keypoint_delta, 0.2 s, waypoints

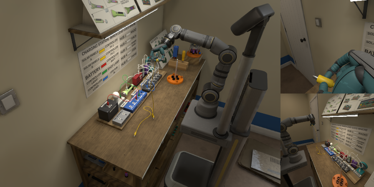R 89 500 957, -3 66 -75, -100 0 4, 2, tips 15 28 91, 16 46 92, 5 38 52. Base. Camera 1002, 0 60 80, 100 0 0

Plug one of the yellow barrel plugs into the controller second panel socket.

R499500500498500500507500500t502513493i503488492m500500500 B500499500
